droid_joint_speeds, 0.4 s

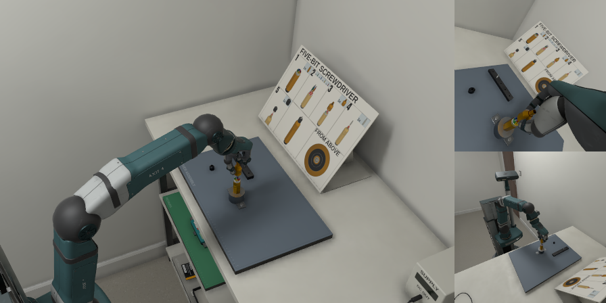R joints -5 5 82 57 0, 586 60 144, 0 0 -100, 100 9 0, 9, tips 15 31 124, 16 65 125, 6 44 65. Torso joints 322. Camera 4 -702 1068, 43 60 -67, 82 -57 1

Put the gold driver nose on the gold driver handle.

[0.00, -0.02, 0.09, -0.08, 0.00, 1.00, 0.000, 0.000, 0.000, 0.000, 0.000, 0.000, 0.000, 0.000, 0.000, 0.000]
